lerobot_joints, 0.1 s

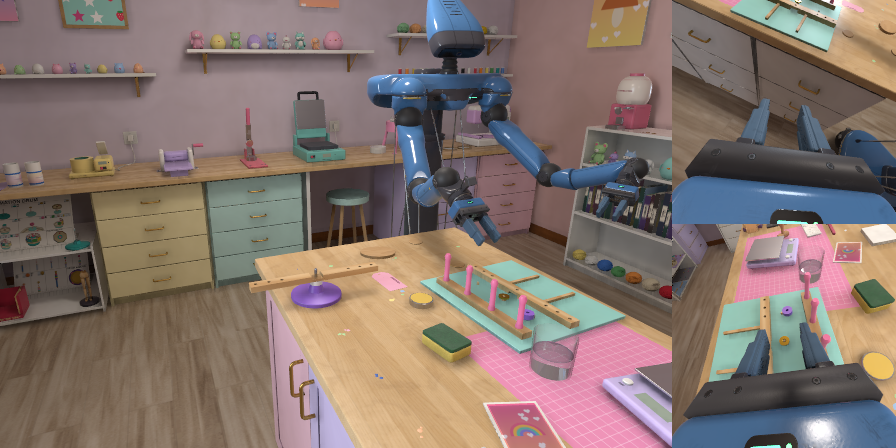R joints 19 46 72 21 -63 158, 821 -392 165, 85 5 -53, 6 -100 0, 44. L joints 13 48 63 55 -99 110, 723 181 129, 25 -78 -58, -95 -31 1, 40. Torso joints 511. Base. Camera 1714 -1172 594, -88 34 -33, 37 93 -1
{"right_j1.pos": 18.9, "right_j2.pos": 45.8, "right_j3.pos": 71.9, "right_j4.pos": 20.9, "right_j5.pos": -63.4, "right_j6.pos": 158.2, "right_grip.pos": 47, "left_j1.pos": 13.1, "left_j2.pos": 48.0, "left_j3.pos": 63.2, "left_j4.pos": 55.0, "left_j5.pos": -98.6, "left_j6.pos": 110.5, "left_grip.pos": 43, "t1.pos": 510.8, "forward.pos": 0.0, "left.pos": 0.0, "turn_left.pos": 0.0}

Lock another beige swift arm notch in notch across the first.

{"right_j1.pos": 19.0, "right_j2.pos": 45.9, "right_j3.pos": 71.6, "right_j4.pos": 21.1, "right_j5.pos": -63.3, "right_j6.pos": 158.0, "right_grip.pos": 47, "left_j1.pos": 13.0, "left_j2.pos": 48.0, "left_j3.pos": 63.3, "left_j4.pos": 54.9, "left_j5.pos": -98.6, "left_j6.pos": 110.6, "left_grip.pos": 43, "t1.pos": 510.8, "forward.pos": 0.2, "left.pos": 26.0, "turn_left.pos": 0.0}
